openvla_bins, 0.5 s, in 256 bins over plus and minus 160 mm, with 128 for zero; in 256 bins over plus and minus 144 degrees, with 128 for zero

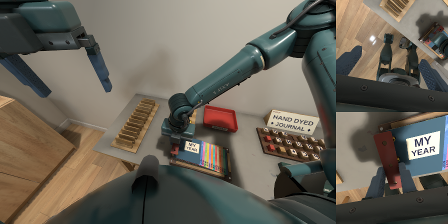R 35 129 468, 0 69 73, 96 20 -19, 27. L -184 -49 223, 0 69 73, 99 -10 10, 110. Base. Head -8 47. Camera 528, 0 -69 -73

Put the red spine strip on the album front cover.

137 139 135 128 128 128 42 128 128 128 128 128 128 255 128 128 128 128 128
